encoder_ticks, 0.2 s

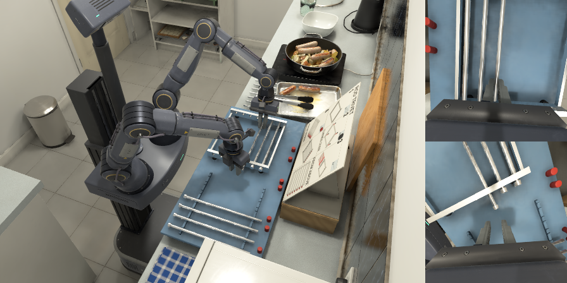R joints -25 35 2 92 -19 61 -32, 465 -29 124, 3 7 -100, 93 -36 0, 24. L joints 18 27 14 92 -16 62 -89, 484 264 97, 0 -21 -98, -100 1 0, 9. Torso joints 541. Base. Camera 744 -814 1164, -29 62 -73, 92 38 -5
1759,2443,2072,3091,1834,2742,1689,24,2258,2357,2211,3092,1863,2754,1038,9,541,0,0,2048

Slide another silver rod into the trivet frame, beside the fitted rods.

1756,2411,2040,3134,1840,2720,1779,24,2258,2356,2211,3093,1863,2753,1038,0,541,0,0,2048
